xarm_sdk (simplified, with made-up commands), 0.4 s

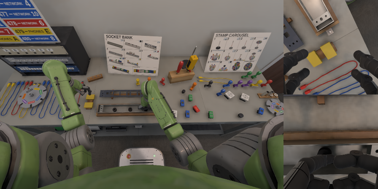R 420 -47 41, 0 0 -100, 0 -100 0, 0, tips 0 0 147, 18 11 108, -18 11 108, -18 -11 108. L 437 353 170, 0 0 -100, -85 53 0, 75, tips 18 46 147, 18 -46 147, -18 -46 146, -18 46 147. Base. Camera 99 0 801, 49 -1 -87, -2 -100 0
right.set_servo_cartesian([419.9, -47.2, 40.6, -179.9, -0.1, -0.1])
right.set_gripper_position(0)
right.move_thumb(0.2, 0.4, 146.5)
right.move_index(18.4, 11.4, 108.0)
right.move_middle(-18.4, 10.9, 108.3)
right.move_ring(-18.4, -10.8, 108.0)
left.set_servo_cartesian([436.9, 353.4, 170.4, 180.0, -0.2, -122.2])
left.set_gripper_position(508)
left.move_thumb(18.3, 45.6, 146.9)
left.move_index(18.4, -45.7, 146.7)
left.move_middle(-18.4, -45.7, 146.5)
left.move_ring(-18.4, 45.6, 146.6)
base.move(0.0, 0.0, 0.0)

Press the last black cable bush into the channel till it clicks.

right.set_servo_cartesian([419.8, -47.0, 35.5, -179.9, -0.1, -0.1])
right.move_thumb(0.2, -1.1, 147.3)
right.move_index(18.4, 11.3, 107.9)
right.move_middle(-18.4, 11.0, 108.3)
right.move_ring(-18.4, -10.9, 108.0)
left.set_servo_cartesian([436.7, 353.2, 170.3, 180.1, -0.2, -122.2])
left.set_gripper_position(511)
left.move_thumb(18.3, 45.8, 146.9)
left.move_index(18.4, -45.7, 146.6)
left.move_middle(-18.4, -45.8, 146.4)
left.move_ring(-18.4, 46.2, 146.5)
base.move(0.0, 0.1, 0.0)
